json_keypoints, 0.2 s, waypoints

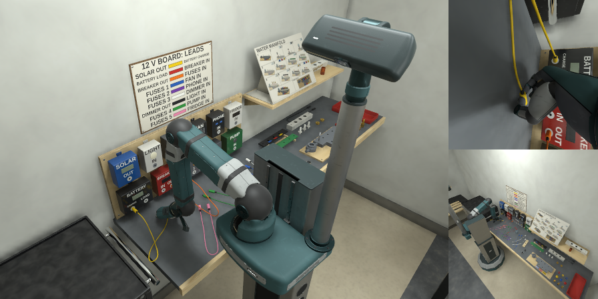R 108 -488 840, -44 -45 -77, 76 -65 -5, 2, tips 18 34 106, 19 60 106, 7 44 72. Base. Camera 579 496 1951, -52 -64 -57, -77 63 0
{"arm": {"points": [160.4, -433.7, 933.5, 99.2, -480.9, 841.0, 116.1, -495.5, 840.0], "thumb": [17.6, 34.3, 105.5], "index": [18.9, 59.6, 106.0], "middle": [6.6, 43.7, 71.9]}, "base": [0.0, 0.0, 0.000]}

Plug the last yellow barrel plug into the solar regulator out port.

{"arm": {"points": [159.7, -432.1, 934.5, 99.1, -479.7, 841.9, 114.3, -492.7, 840.8], "thumb": [19.4, 47.5, 98.8], "index": [21.2, 47.1, 99.5], "middle": [6.6, 43.7, 68.9]}}
